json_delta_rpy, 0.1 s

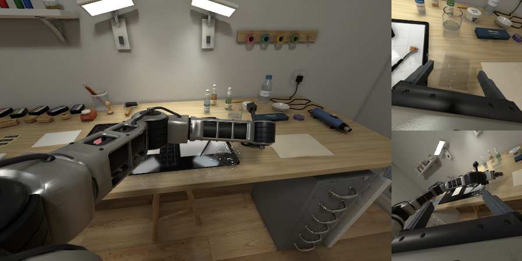R 396 -75 227, 24 97 -7, 88 -25 -40, 110. L 662 213 52, 74 39 -55, 47 -88 0, 100. Camera 112 54 397, 68 51 -52, 60 -80 0

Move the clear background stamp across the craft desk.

{"left": {"position": {"x": 4.0, "y": 1.3, "z": -7.3}}}
